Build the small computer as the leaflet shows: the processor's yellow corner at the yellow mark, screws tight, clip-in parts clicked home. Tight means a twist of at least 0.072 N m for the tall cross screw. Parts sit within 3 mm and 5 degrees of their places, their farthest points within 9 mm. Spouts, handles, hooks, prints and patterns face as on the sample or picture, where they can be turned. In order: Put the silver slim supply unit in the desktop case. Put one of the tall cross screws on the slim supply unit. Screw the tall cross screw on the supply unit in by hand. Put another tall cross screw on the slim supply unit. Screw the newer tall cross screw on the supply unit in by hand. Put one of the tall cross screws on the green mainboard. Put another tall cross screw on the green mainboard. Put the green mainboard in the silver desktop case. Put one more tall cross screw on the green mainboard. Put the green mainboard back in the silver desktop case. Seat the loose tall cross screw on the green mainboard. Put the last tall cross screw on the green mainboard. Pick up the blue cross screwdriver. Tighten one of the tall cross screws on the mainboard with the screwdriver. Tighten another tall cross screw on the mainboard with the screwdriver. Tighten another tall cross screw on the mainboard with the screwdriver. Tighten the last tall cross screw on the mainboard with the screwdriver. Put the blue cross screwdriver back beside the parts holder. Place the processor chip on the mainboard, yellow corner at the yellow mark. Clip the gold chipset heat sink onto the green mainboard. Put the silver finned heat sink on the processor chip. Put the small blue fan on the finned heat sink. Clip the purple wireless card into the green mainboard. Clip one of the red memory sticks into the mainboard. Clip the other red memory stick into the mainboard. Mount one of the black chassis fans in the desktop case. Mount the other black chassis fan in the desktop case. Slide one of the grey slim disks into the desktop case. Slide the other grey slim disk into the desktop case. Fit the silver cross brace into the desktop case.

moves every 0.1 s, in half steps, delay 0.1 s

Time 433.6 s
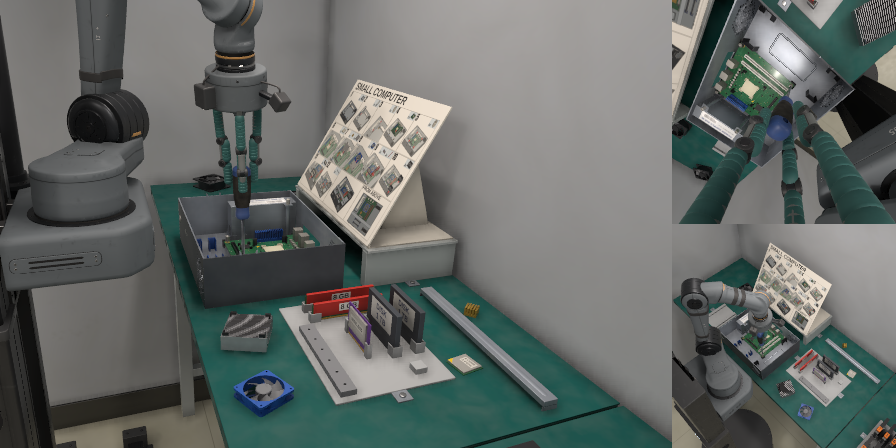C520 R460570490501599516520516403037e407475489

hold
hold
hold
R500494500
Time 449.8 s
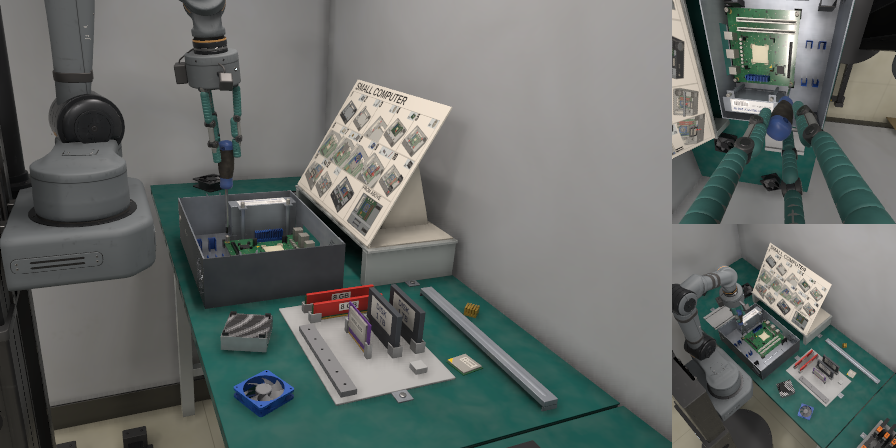C520 R445567527508599510464513408037e394475487

R500512500500508500500
R499510503500548500500
R494506502501592502500
R495506504501614502500
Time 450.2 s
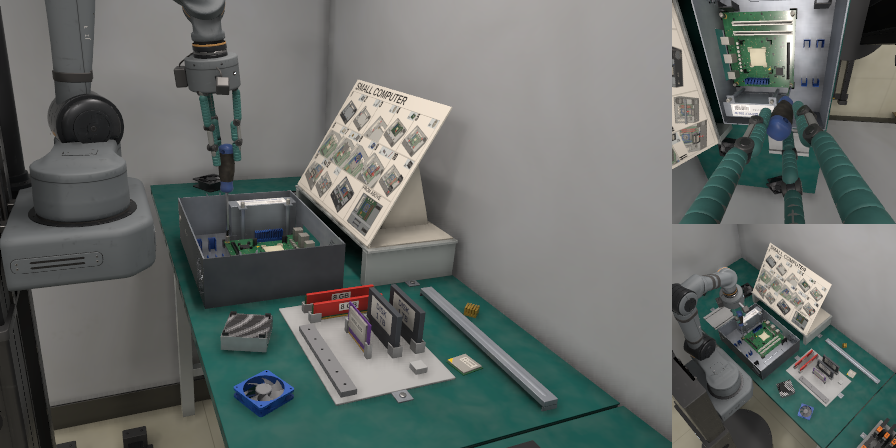C520 R445569527509599509451513414037e394475487

R496506506499616503500
R498506505499616503500
R500506504501618502500
R500506504501618502500
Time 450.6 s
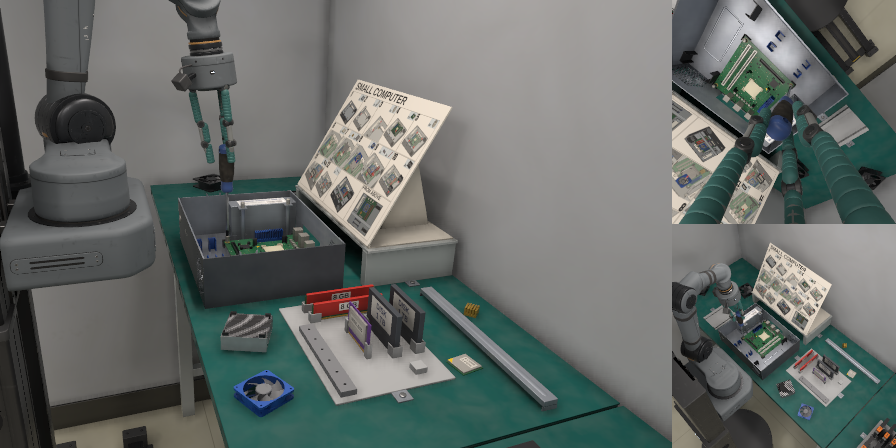C520 R444569528513599499403513478037e395476490

R501508504501618502500
R502506506501618502500
R503506503501618502500
R505506502501618502500
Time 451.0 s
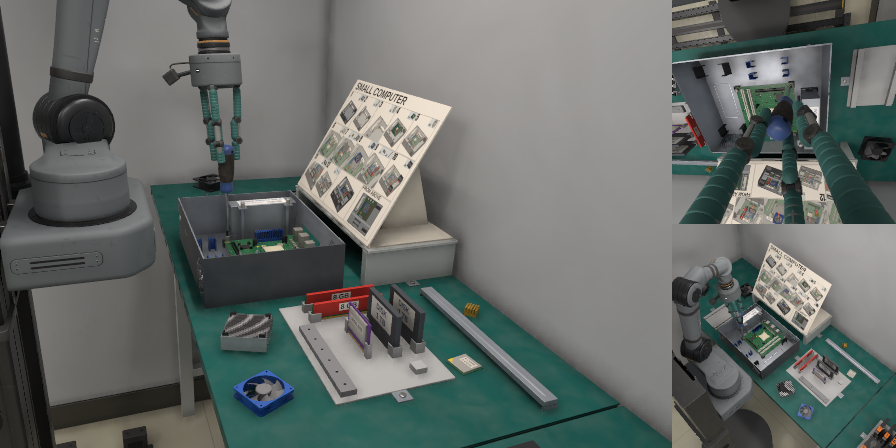C520 R445569529508599489421513560037e401477497

R504506500501618502500e528514521
R504506500501618502500
R504506499500618500500
R504506499500618500500
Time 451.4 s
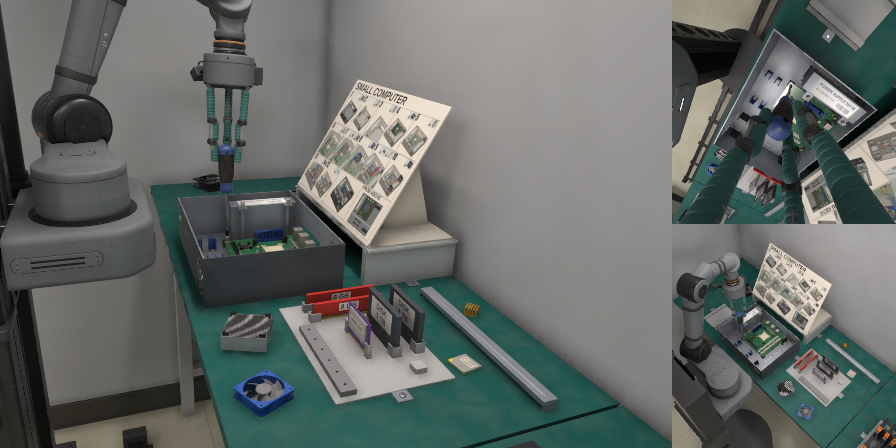C520 R446569529497599487495513599037e407479501

R506506498501618502500
R505506496499618503500
R504506494498618501500
R502506495498618501500
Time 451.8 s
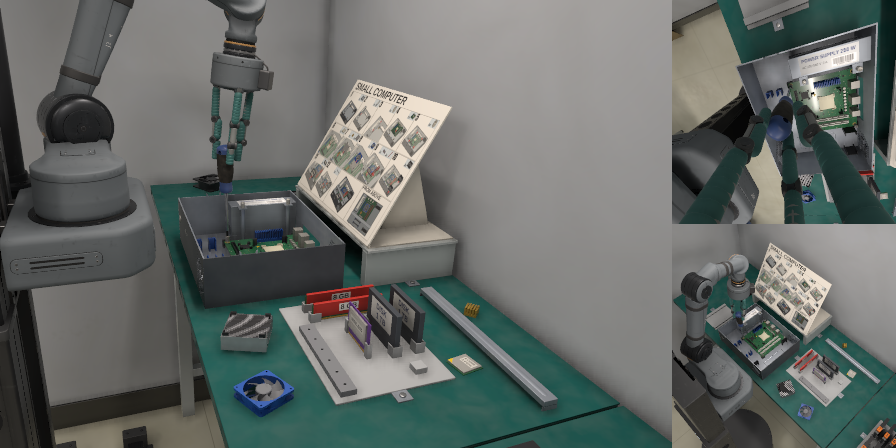C520 R447569528488599494572513568037e411479500

R500506494498618501500
R500504494498616501500
R498504494498616501500
R499504496498618501500
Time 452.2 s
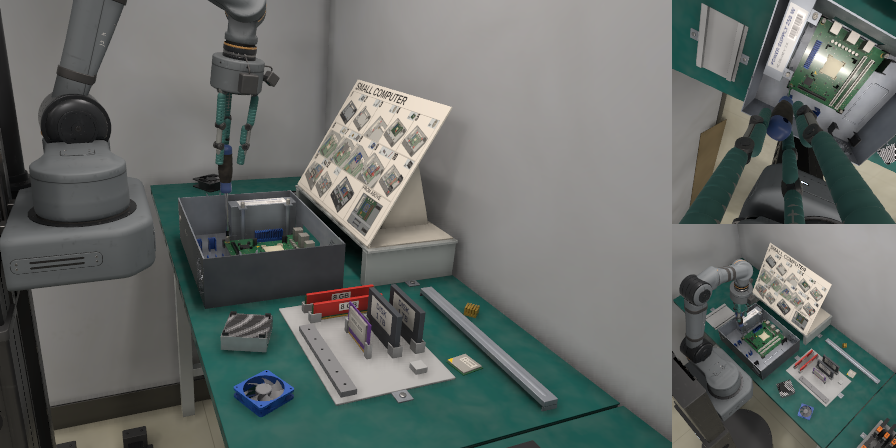C520 R447569527487599506599513490037e408478496

R497504497498610501500
R499504498498570501500
R500504500498526501500
hold
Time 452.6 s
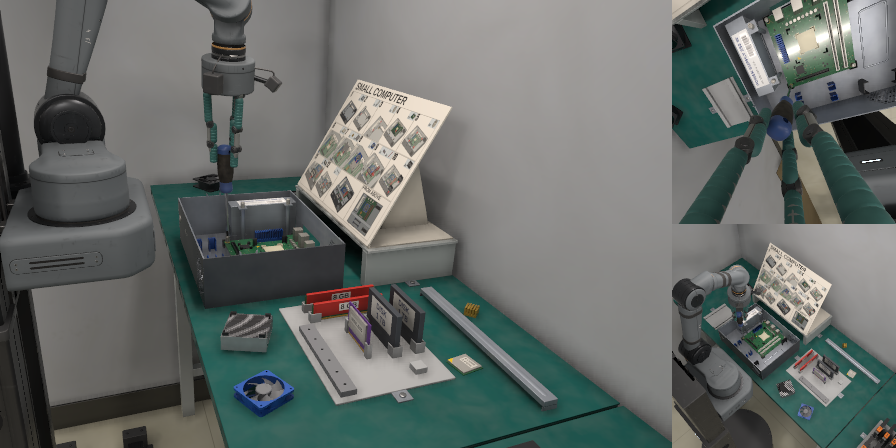C520 R446569526494599513567513427037e402477492

hold
hold
R500496500
R500490500500492500500
